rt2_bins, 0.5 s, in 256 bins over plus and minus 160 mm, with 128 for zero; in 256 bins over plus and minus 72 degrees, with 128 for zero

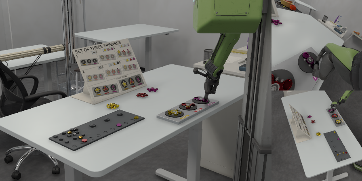R -37 -662 37, 13 -4 -99, -30 -95 0, 6, tips 17 31 107, 18 61 109, 7 45 63, -10 43 56. Camera 283 1114 668, 2 -95 -32, -100 -2 0

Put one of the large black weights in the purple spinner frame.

0 129 129 126 128 128 128 255 128 128 128 128 128 128 128 128 129 128 128 128
